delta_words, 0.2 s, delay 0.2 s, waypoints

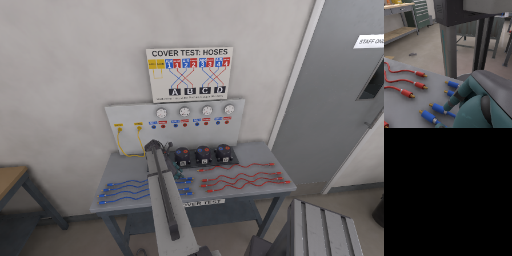R -61 790 659, 58 77 25, 27 11 -96, 8, tips 15 29 122, 15 66 123, 6 36 87, -9 31 78, -19 32 71. Base. Head -64 35. Camera 1696, 0 58 82, 100 0 0

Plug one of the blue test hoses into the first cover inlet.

R right 4 down 28 away 8 tipaway 0 open 1t500499500m500501500r500500500l501500500 B500500499
